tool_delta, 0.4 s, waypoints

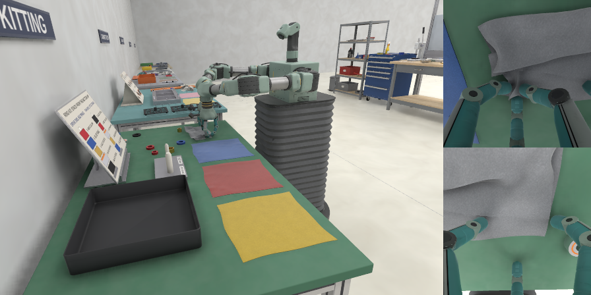R -113 461 1546, -1 100 0, 29 0 96, 98, tips 0 -56 146, 54 31 145, -47 27 146. L -92 467 1397, 0 100 -1, -68 0 73, 13, tips 0 12 145, 16 -9 145, -12 -7 146. Base. Camera 481, -2 37 93, 100 5 0

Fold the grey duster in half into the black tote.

R496499498500500500495t500501500i494497501m500500500 L500500502500500500503t500502501i501499500m500500500 B500500500
